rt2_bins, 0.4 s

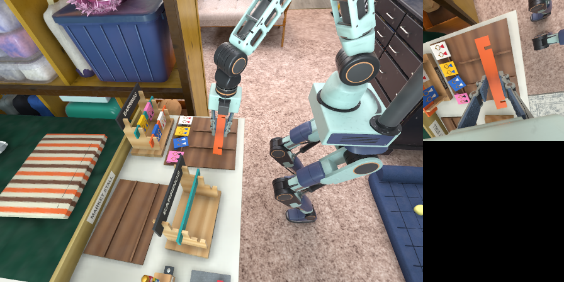R 467 158 79, 14 -1 -99, -99 1 -14, 29. Base. Camera 406 665 642, 12 -63 -77, -99 -10 -7

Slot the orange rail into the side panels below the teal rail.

0 110 166 161 123 73 124 219 128 128 128
